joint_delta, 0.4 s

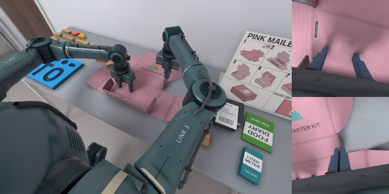R joints 87 15 -84 55 85 -93 40, 597 -120 834, 0 -1 -100, -1 -100 1, 2. L joints 82 22 -90 90 82 -87 67, 472 59 775, 1 0 -100, -1 -100 0, 59. Torso joints 265. Base. Camera 114 -257 1303, 53 29 -80, 46 -89 -1

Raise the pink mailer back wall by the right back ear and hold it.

R517591472711447569625498 L493496494494496506498501 T496
